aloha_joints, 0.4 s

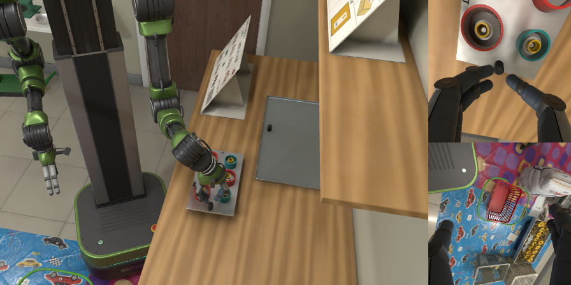R joints 0 -46 126 0 -100 0, 173 -220 785, 34 0 -94, 94 0 34, 126, tips 0 -75 146, 12 74 147, -12 74 147. L joints 0 7 107 -39 -99 -118, 509 289 920, 0 0 -100, 28 96 0, 17, tips 0 17 146, 12 -16 147, -12 -16 147. Torso joints 658. Base. Camera 1272 18 2012, -66 23 -72, 31 95 3
[-0.001, 0.130, 1.867, -0.676, -1.723, -2.058, 0.13, 0.000, 0.017, 0.146, 0.012, -0.016, 0.147, -0.012, -0.016, 0.147, 0.001, -0.800, 2.201, -0.001, -1.754, -0.001, 1.00, 0.000, -0.075, 0.146, 0.012, 0.074, 0.147, -0.012, 0.074, 0.147, 0.658, 0.000, 0.000, 0.000]

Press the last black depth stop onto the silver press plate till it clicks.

[0.146, 0.028, 1.999, -0.655, -1.708, -2.121, 0.17, 0.000, 0.020, 0.146, 0.012, -0.019, 0.147, -0.012, -0.019, 0.147, 0.001, -0.800, 2.200, -0.001, -1.753, -0.001, 1.00, 0.000, -0.075, 0.146, 0.012, 0.074, 0.147, -0.012, 0.074, 0.147, 0.658, 0.000, 0.000, 0.000]
